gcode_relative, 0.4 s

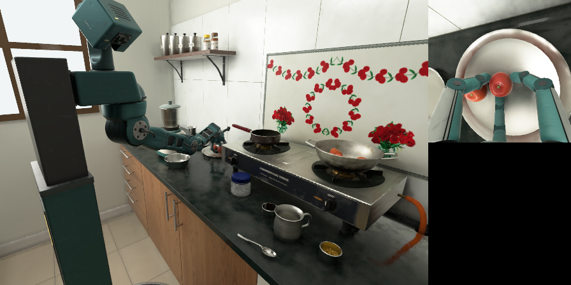R 765 286 30, 45 19 -87, -57 -69 -44, 41, tips 0 -28 153, 27 15 153, -24 14 153. Base. Camera -181 -695 503, 64 71 -30, 74 -67 0

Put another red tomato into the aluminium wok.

G91 G1 X-2.7 Y-1.5 Z13.2 A0.0 B0.0 C0.0 S22.4
M100 (thumb) 0.0 9.3 -3.6
M100 (index) -11.2 -7.1 -3.8
M100 (middle) 6.0 -2.6 -3.7
